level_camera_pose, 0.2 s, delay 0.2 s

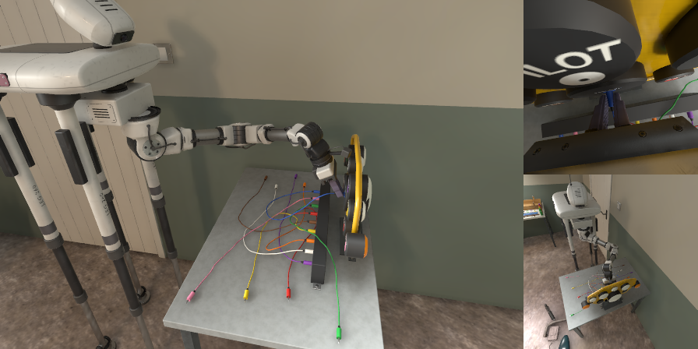R 240 581 869, 47 88 -10, -22 1 -98, 11. Base. Camera 1517, -2 50 86, 100 3 0
R560645467547588490478501402011 B500500500

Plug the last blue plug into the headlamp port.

R560645467549587489478500402022
